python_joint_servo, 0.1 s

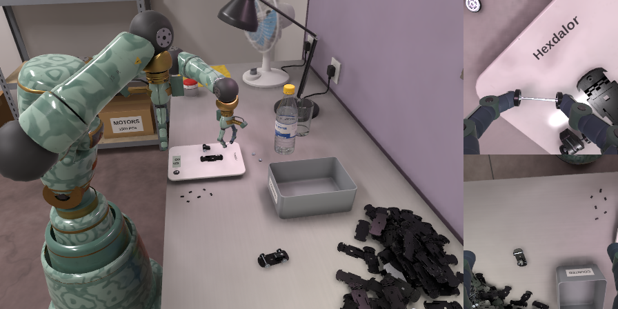R joints 162 66 -116 103 121 -115 -51, 324 -287 297, 0 0 -100, 0 100 0, 83, tips 0 -50 96, 0 49 97. L joints 101 23 -95 84 -89 85 -76, 471 42 49, 0 0 -100, -72 -69 0, 25, tips 0 16 95, 0 -19 96. Torso joints 225. Camera 381 -849 619, 9 82 -56, 99 -12 -2
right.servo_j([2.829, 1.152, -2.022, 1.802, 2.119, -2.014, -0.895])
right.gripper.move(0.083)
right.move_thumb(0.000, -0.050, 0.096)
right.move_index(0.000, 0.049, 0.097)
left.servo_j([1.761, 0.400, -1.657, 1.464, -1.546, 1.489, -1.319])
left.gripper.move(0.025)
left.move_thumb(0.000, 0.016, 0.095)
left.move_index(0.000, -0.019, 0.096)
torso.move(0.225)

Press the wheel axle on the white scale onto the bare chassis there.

left.servo_j([1.762, 0.388, -1.656, 1.495, -1.548, 1.490, -1.076])
left.gripper.move(0.010)
left.move_thumb(0.000, -0.014, 0.076)
left.move_index(0.000, 0.022, 0.063)
